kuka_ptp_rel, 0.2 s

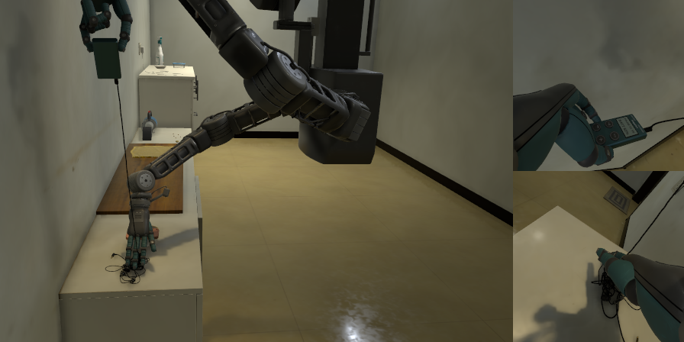R joints 65 11 -93 51 99 -51 -55, 581 -13 31, -2 -17 -99, 8 98 -17, 29, tips 55 104 74, 27 144 96, 4 153 102, -18 145 97. L joints 112 44 -61 64 53 -107 1, 599 448 684, -6 35 -93, -100 -5 4, 25, tips 17 -20 124, 16 -75 126, 6 -45 63, -10 -43 55. Torso joints 55. Base. Camera 452 1412 715, -15 -95 -28, -99 15 4

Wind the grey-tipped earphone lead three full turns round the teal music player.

R: PTP_REL {A1 -0.03, A2 -0.05, A3 0.09, A4 -0.23, A5 0.07, A6 -0.07, A7 -0.22}
R: GRIP(29.1)
L: PTP_REL {A1 0.16, A2 -0.18, A3 0.00, A4 -0.30, A5 -0.08, A6 -0.03, A7 -0.14}
L: GRIP(9.7)
